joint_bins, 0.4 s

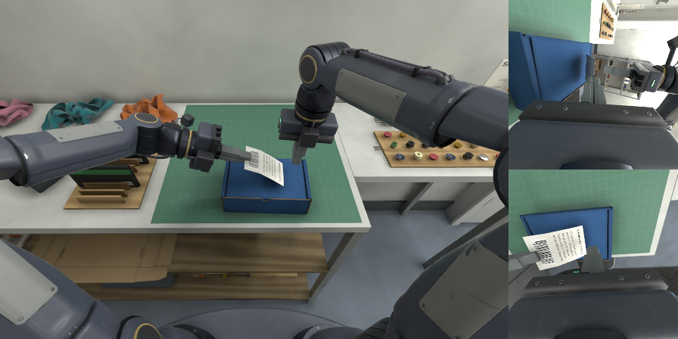R joints -23 21 0 86 -14 79 29, 446 -100 963, 0 9 -100, -3 -100 -9, 0. L joints 27 26 39 105 42 51 -18, 449 20 963, 6 -93 -37, -1 -37 93, 0. Torso joints 367. Base. Head 0 49. Camera 50 0 1378, 66 0 -75, 0 -100 0

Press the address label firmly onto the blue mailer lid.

126 132 128 131 128 121 132 0 129 135 127 132 128 122 120 0 128 128 128 128 128 128
